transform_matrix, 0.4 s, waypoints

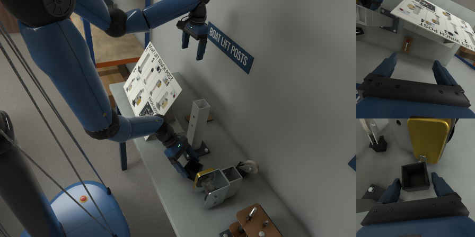R 468 -259 34, 31 -69 -66, -91 -41 0, 80. L 637 41 367, 0 0 -100, 0 100 0, 94. Base. Camera 14 -698 883, 46 57 -69, 83 -55 10
right matrix: 0.271 -0.910 0.313 0.468 -0.599 -0.414 -0.685 -0.259 0.753 -0.002 -0.658 0.034; gripper: 0.080
left matrix: -1.000 0.000 0.000 0.637 0.000 1.000 0.000 0.041 0.000 0.000 -1.000 0.367; gripper: 0.094
base: 0.000 0.000 0.000

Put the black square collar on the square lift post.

right matrix: 0.271 -0.910 0.315 0.469 -0.600 -0.415 -0.684 -0.261 0.753 -0.003 -0.658 0.031
left matrix: -1.000 0.000 0.000 0.637 0.000 1.000 0.000 0.041 0.000 0.000 -1.000 0.368
